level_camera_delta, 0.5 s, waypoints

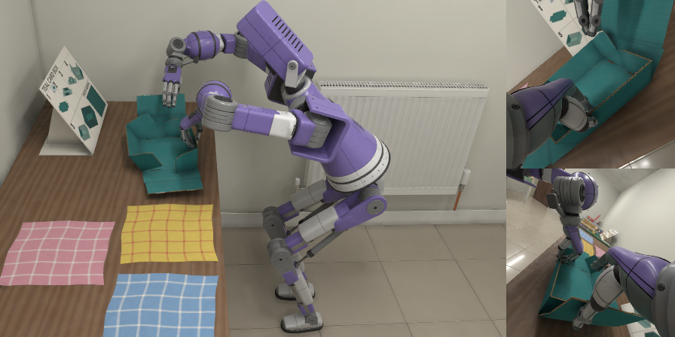R -247 898 1851, -1 95 -31, -3 -31 -95, 96, tips 14 -13 123, 20 102 125, 4 105 125, -12 100 123. L -162 988 1712, 12 99 2, 99 -12 9, 0, tips 15 -38 124, 21 -51 126, 3 -50 124, -13 -46 121. Base. Camera 1051, 3 54 84, 100 -6 0

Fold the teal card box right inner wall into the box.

R499490485501498499485t501505502i500487500m500481500r500486499 L500506499500500499500t501469485i499519490m500503499r501503498 B500500500
